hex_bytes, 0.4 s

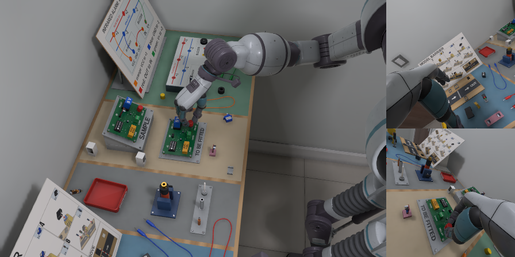R -13 1042 900, -3 100 -2, -87 -3 -50, 2, tips 24 42 153, 25 74 154, 9 56 78. L -21 834 209, 0 100 0, 97 0 -23, 119, tips 21 13 152, 30 -130 154, 6 -130 154. Base. Camera 1091, 0 77 64, 100 0 0

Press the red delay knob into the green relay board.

806806864800800800FFA7FB8657CD8187977C4800800800800800800800800800000800800800800800800800800800800800800
